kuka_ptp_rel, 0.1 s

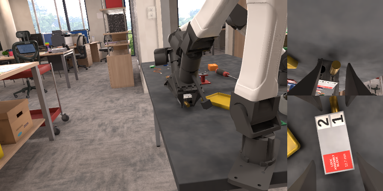R joints 33 45 72 65 63 79, 363 35 26, -28 36 -89, 74 67 4, 65. L joints 34 -6 138 15 81 -12, 310 114 21, 37 -43 -83, 75 66 -1, 39. Camera -2 752 291, 59 -75 -31, -80 -59 -9

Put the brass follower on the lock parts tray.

R: PTP_REL {A1 0.00, A2 0.00, A3 0.00, A4 -0.33, A5 -0.06, A6 0.00}
R: GRIP(51.4)
L: PTP_REL {A1 0.00, A2 0.00, A3 0.00, A4 -0.31, A5 0.00, A6 0.00}
